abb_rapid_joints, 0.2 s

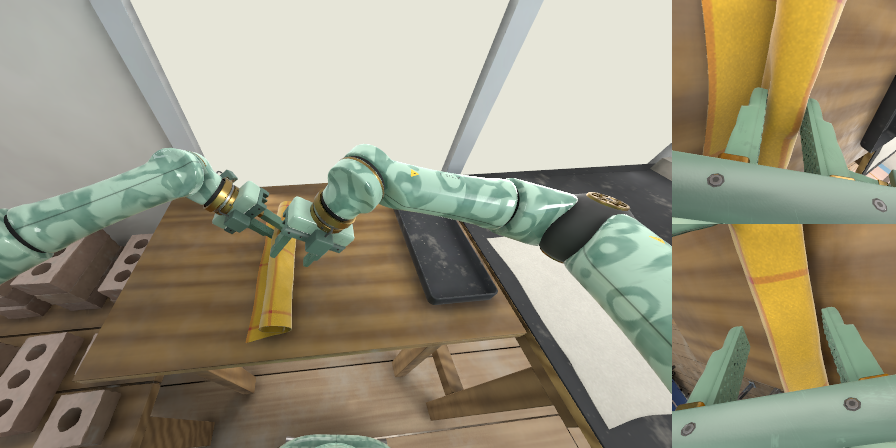R joints 89 18 -81 104 -118 75 -123, 455 88 69, -4 56 -82, 8 -82 -57, 58. L joints 81 50 -74 101 120 -71 66, 539 135 40, 6 -63 -78, 5 -77 63, 26. Torso joints 207. Base. Camera 205 1 437, 67 1 -74, 1 -100 0
T_ROB_R: MoveAbsJ [89.3,18.2,-80.7,104.3,-117.6,75.3,-123.3], vmax, fine, tool0;
T_ROB_R: g_MoveTo 57.6;
T_ROB_L: MoveAbsJ [81.2,50.1,-73.6,101.1,120.3,-70.9,65.9], vmax, fine, tool0;
T_ROB_L: g_MoveTo 26.5;
Set_torso [206.6];
Set_base [0.0,0.0,0.0];

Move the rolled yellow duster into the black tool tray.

T_ROB_R: MoveAbsJ [88.6,16.6,-81.4,103.0,-118.7,74.4,-122.7], vmax, fine, tool0;
T_ROB_L: MoveAbsJ [74.0,52.6,-68.6,99.7,125.7,-64.8,53.6], vmax, fine, tool0;
T_ROB_L: g_MoveTo 21.7;
